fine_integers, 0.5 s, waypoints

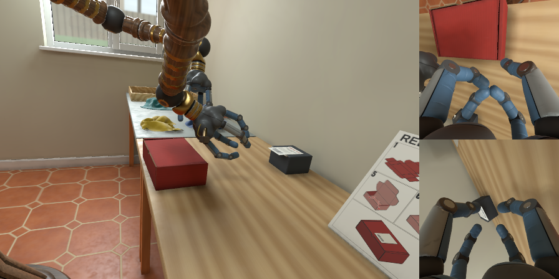R 811 50 126, 84 -7 -53, -15 92 -36, 55, tips 0 -37 179, 37 0 179, 0 37 179, -37 0 179. L 686 259 166, -12 -36 -93, -79 61 -13, 38, tips 0 46 188, 14 0 150, 0 -11 150, -12 2 151. Base. Camera 490 -640 380, 28 91 -31, 96 -26 10
81126,5038,12628,-3728,21151,-3063,5481,0,-3735,17882,3710,-13,17865,-43,3706,17888,-3705,-28,17912,68592,25877,16643,12245,-25679,3987,3818,0,4640,18755,1402,46,15036,-44,-1138,14998,-1226,158,15058,0,0,0

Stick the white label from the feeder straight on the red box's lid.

91798,10322,10689,-7805,18015,-4606,5423,0,-3677,17878,3716,-13,17866,-42,3667,17885,-3668,-42,17908,68592,25854,16614,12232,-25629,3925,3099,0,4061,18559,1084,41,15148,-45,-936,15184,-997,33,15280,42,-33,1
